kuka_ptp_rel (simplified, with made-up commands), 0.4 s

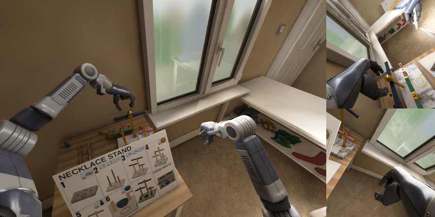R joints 41 40 -53 108 32 -91 10, 504 -165 930, 0 0 -100, 95 30 0, 11, tips 15 29 124, 15 65 125, 6 43 74, -10 40 66, -22 39 60. L joints 44 87 -73 60 103 -74 -42, 618 242 1024, 1 -1 -100, -57 82 -1, 42, tips 15 -18 124, 24 -75 126, 6 -75 126, -10 -40 66, -22 -39 60. Torso joints 562. Base. Head 4 39. Camera 119 7 1434, 77 6 -64, 7 -100 0

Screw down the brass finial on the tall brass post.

R: PTP_REL {A1 0.01, A2 -0.02, A3 -0.01, A4 -0.05, A5 -0.01, A6 0.04, A7 -0.03}
L: PTP_REL {A1 -0.37, A2 -0.87, A3 -1.37, A4 1.19, A5 -0.73, A6 1.25, A7 1.18}
L: GRIP(41.8)
